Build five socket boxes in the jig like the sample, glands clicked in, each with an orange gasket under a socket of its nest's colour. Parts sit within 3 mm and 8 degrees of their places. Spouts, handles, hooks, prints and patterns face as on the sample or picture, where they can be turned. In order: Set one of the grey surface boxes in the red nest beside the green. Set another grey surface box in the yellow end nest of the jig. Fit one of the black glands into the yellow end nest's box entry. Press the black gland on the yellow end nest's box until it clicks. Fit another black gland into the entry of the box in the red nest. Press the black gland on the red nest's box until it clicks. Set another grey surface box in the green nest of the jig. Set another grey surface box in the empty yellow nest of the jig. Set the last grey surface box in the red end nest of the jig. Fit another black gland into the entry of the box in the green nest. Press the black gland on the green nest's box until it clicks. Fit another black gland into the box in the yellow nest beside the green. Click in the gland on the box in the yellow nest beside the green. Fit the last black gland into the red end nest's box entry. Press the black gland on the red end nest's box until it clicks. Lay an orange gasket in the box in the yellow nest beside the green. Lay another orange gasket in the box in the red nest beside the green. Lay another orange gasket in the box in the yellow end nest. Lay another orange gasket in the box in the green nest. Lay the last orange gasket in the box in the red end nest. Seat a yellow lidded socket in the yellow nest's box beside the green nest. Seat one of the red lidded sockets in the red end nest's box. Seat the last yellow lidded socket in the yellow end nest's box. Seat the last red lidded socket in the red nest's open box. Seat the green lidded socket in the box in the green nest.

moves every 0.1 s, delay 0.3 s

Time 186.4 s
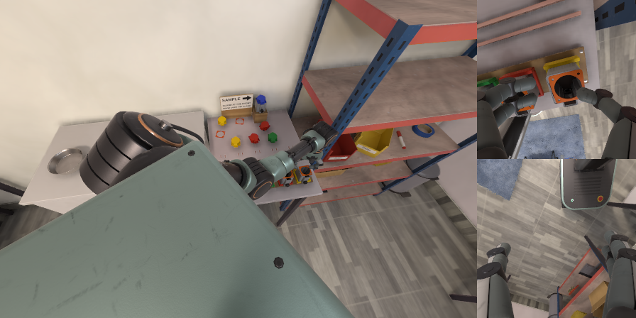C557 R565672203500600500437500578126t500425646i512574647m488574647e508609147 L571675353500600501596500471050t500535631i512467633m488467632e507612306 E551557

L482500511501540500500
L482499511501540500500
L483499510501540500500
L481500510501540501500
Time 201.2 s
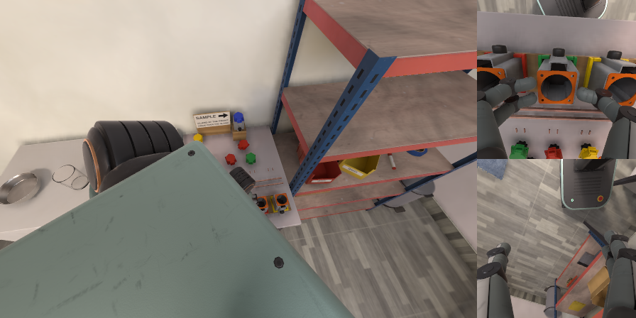C557 R565672204501600500437500578126t500425646i512574647m488574647e509609147 L500679308500600500401500485050t500534631i512467632m488467632e440620256 E551557

L500489505499512499500
L501491510500516500500
L501493514500520500500
L502496515500520499500
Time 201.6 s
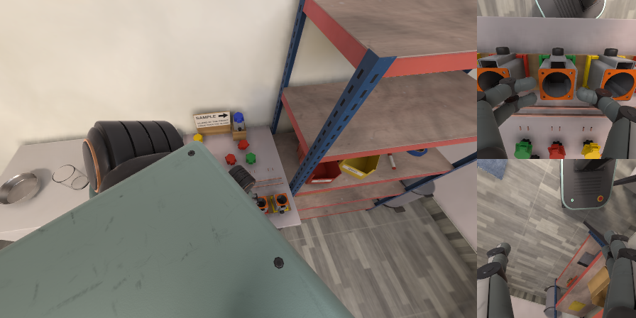C557 R565672204501600500437500578126t500425646i512574647m488574647e509609148 L500675308501600500400501492050t500534631i512467632m488467632e439620259 E551557

L501500513500517499500
L501503509500513499500
L501504504500509500500
L500504501500506500500
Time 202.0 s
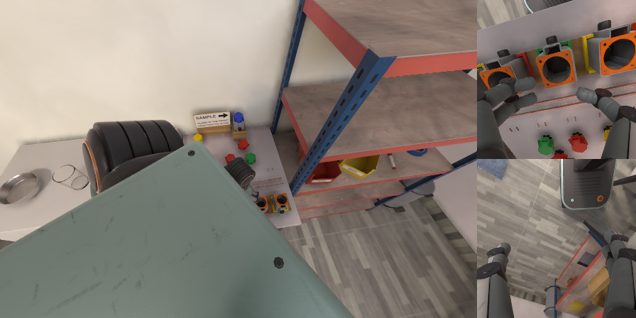C557 R565672204501600500437500578126t500425646i512574647m488574647e509609147 L501673314501600500402501520050t500534631i512467632m488467632e436622269 E551557

hold
L500501500500501500500
hold
hold
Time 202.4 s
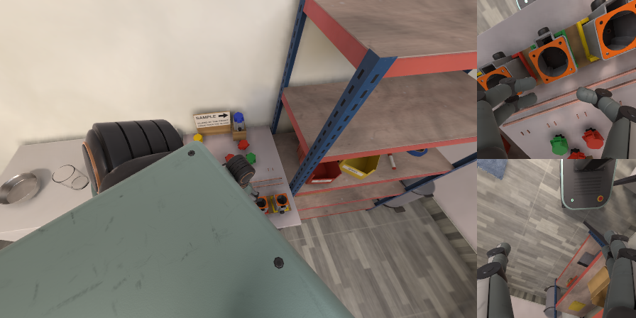C557 R565672204501600500437500578126t500425646i512574647m488574647e509609147 L501675316502600499405502533050t500534631i512467632m488467632e435622271 E551557

hold
B497499505
B490496519
B482493537
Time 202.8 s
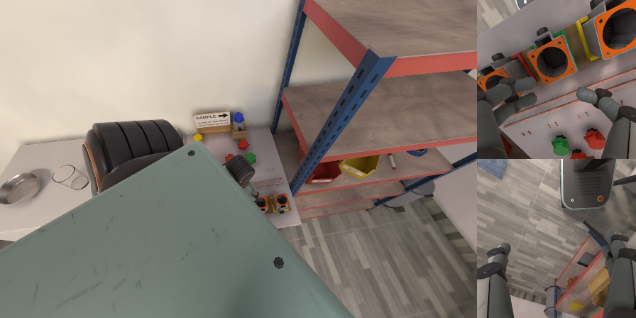C557 R565672204501600500437500578126t500425646i512574647m488574647e509609147 L501675316502600499406502533050t500534631i512467632m488467632e436622271 E551557

B476490548
B474490550
B479492540
B489496521
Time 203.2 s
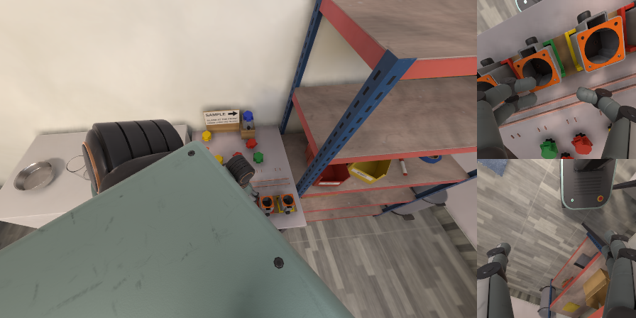C557 R564672203500600500437500578126t500425646i512574647m488574647e508609146 L501675315501600499406501533050t500534631i512467632m488467632e435622269 E551557

hold
hold
hold
hold
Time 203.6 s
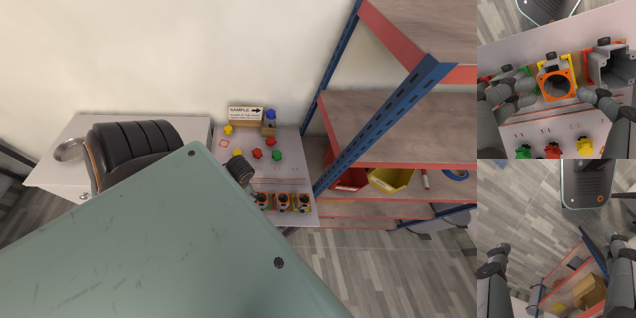C557 R566672205501600501437500578126t500425646i512574647m488574647e511609150 L502675317502600500406502533050t500534631i512467632m488467632e438622273 E551557

hold
hold
hold
hold
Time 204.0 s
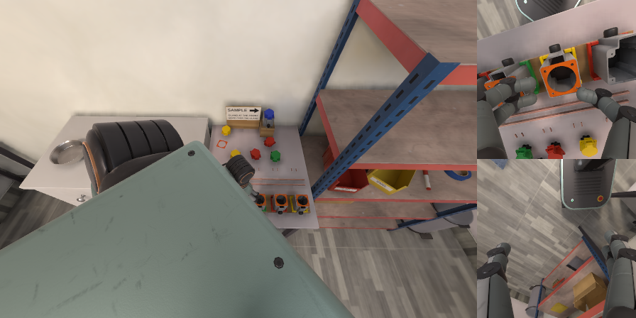C557 R565672203500600500437500578126t500425646i512574647m488574647e508609147 L501675315501600499406502533050t500534631i512467632m488467632e435622270 E551557

hold
L499501509
L495502517
L490504532
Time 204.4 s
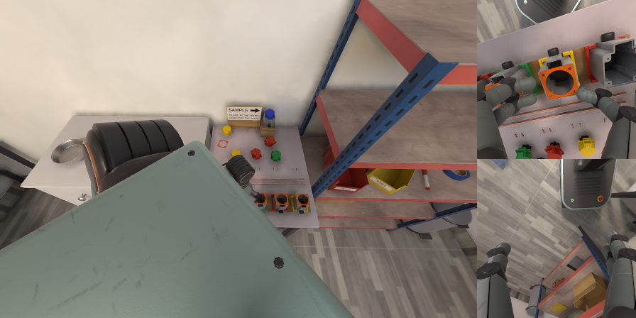C557 R565672204501600500437500578126t500425646i512574647m488574647e509609147 L501675316502600500406502533050t500534631i512467632m488467632e436622271 E551557

L487506545
L485507554
L484508559
L484508558
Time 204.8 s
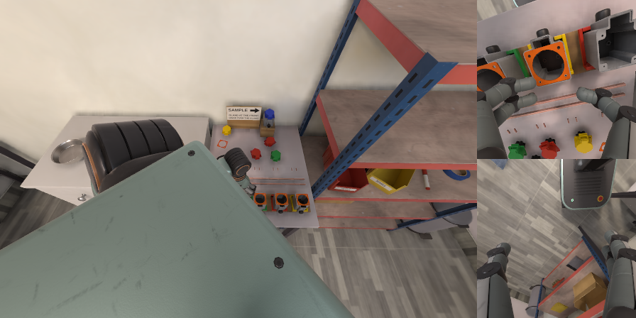C557 R565672204501600500437500578126t500425646i512574647m488574647e509609148 L498677329501600500406501533050t500534631i512467632m488467632e428618291 E551557

L484507558
L484507557
L484507557
L483507558
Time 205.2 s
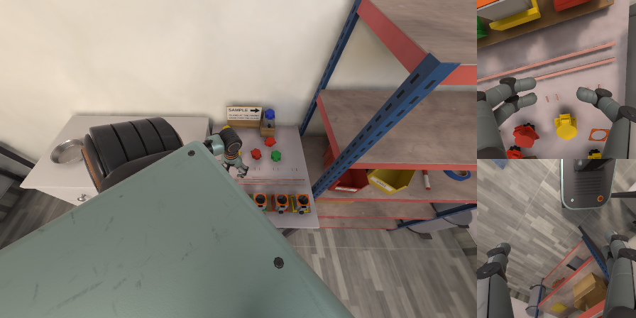C557 R565672203501600500437500578126t500425646i512574647m488574647e509609147 L490681354501600499406502533050t500534631i512467632m488467632e423608314 E551557

L483508557
L484509555
L485509553
L488509542
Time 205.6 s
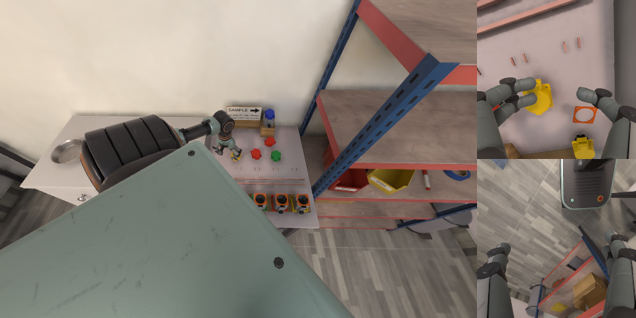C557 R565672203501600500437500578126t500425646i512574647m488574647e509609147 L483684380502600499406502533050t500534631i512467632m488467632e429605325 E551557

L491508531
L494507520
L497505510
L498503504
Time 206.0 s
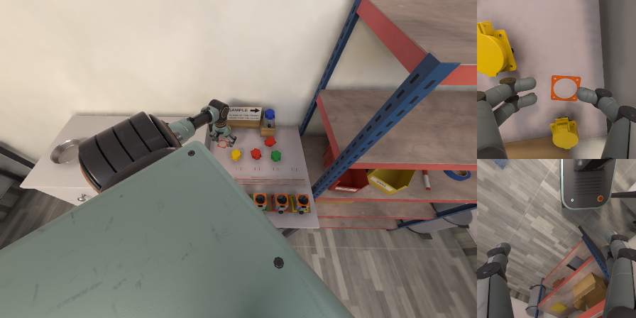C557 R565672203501600500437500578126t500425646i512574647m488574647e509609147 L477688400502600499406502533050t500534631i512467632m488467632e442605333 E551557

L499501501
hold
hold
L500499499
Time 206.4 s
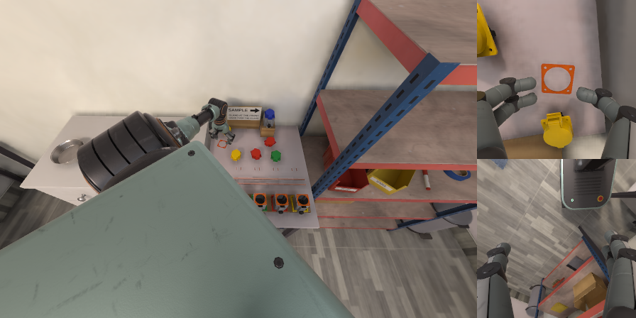C557 R565672203501600500437500578126t500425646i512574647m488574647e509609147 L476690403502600499406502533050t500534631i512467632m488467632e446605335 E551557

hold
L500500498
L500505497
L499511497
L499512498
L500511498
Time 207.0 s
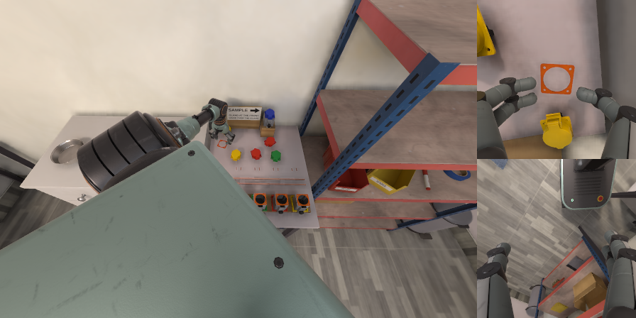C557 R565672203501600500437500578126t500425646i512574647m488574647e509609147 L476691403502600499406502533050t500534631i512467632m488467632e446605334 E551557

L500507499
L500504499
hold
hold
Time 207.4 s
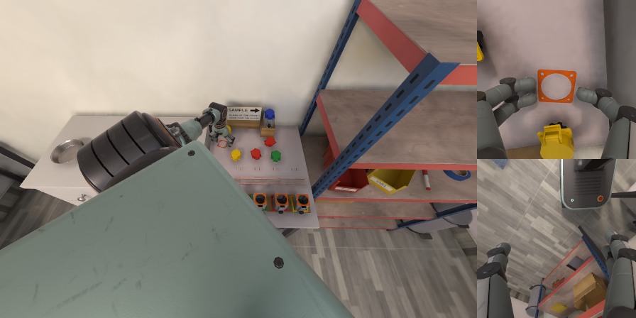C557 R565672203501600500437500578126t500425646i512574647m488574647e509609147 L476697402502600499406502533050t500534631i512467632m488467632e450606334 E551557

hold
Lt500496499i500504499m500504499
Lt500495499i500505499
Lm500504499
Li500503499m500503499
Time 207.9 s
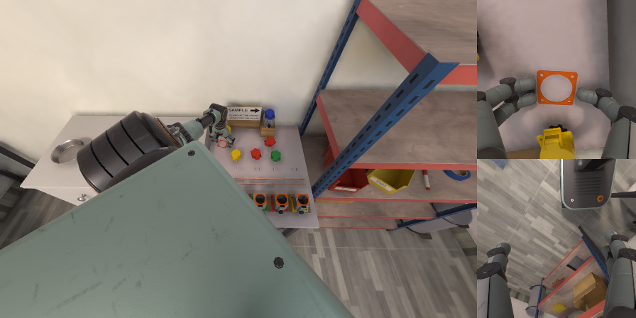C557 R565672203501600500437500578126t500425646i512574647m488574647e509609147 L476697403502600500406502533050t500534631i512467632m488467632e450606335 E551557

Lt500497499
Lt500495499i500503499m500503499
L500498499t500495499i500503499m500503499
L500492499
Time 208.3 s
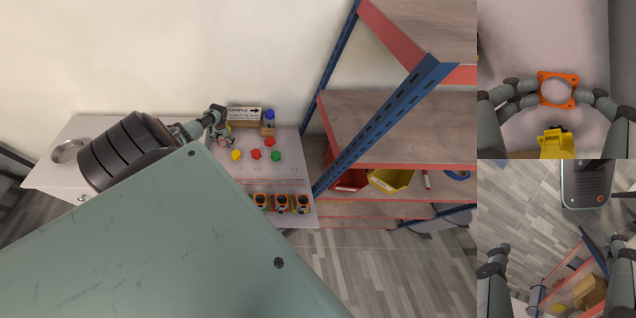C557 R565672203501600500437500578126t500425646i512574647m488574647e509609147 L476697403502600499406502533041t500529630i512472631m488472631e450606334 E551557

L500486498
L500484494500499500500t500501500
L499484488
L500483474500497500500t500502500
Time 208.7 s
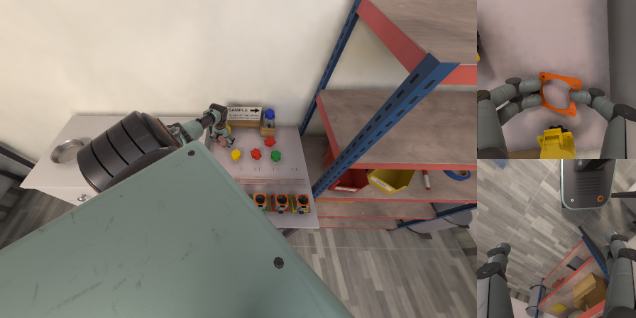C557 R565672203501600500437500578126t500425646i512574647m488574647e509609147 L476695402502600499406502533033t500525629i512474630m488474630e448606334 E551557

L500484460500496500500i500499500m500499500
L500485449500495500500
L500485442500494500500t500501501
L501485439500494500500
